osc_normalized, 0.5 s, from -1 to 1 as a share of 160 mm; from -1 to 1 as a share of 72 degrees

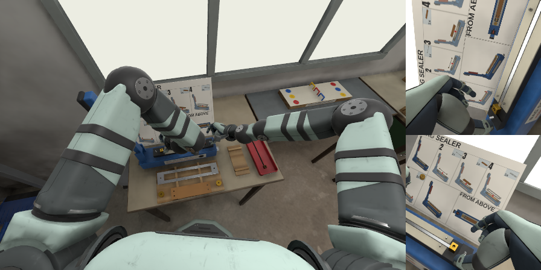R 519 2 133, -12 49 -86, 97 26 1, 31, tips 12 9 104, 13 70 105, 5 36 62, -8 34 56. L 464 195 135, -12 49 -86, -97 -26 -2, 32, tips 12 -9 104, 13 -70 105, 6 -37 62, -8 -34 55. Base. Head 4 57. Camera 125 4 758, 54 4 -84, 7 -100 0

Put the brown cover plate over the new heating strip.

[0.002, 0.001, -0.001, 0.000, 0.000, 0.000, 0.18, 0.000, 0.000, 0.000, 0.000, 0.000, 0.000, 0.000, 0.000, 0.000, 0.000, 0.000, 0.000, 0.004, 0.008, -0.002, 0.000, 0.000, 0.000, 0.17, 0.000, 0.000, 0.000, 0.000, 0.000, 0.000, 0.000, 0.000, 0.000, 0.000, 0.000, 0.000, 0.000, 0.000, 0.000, 0.000, 0.000]
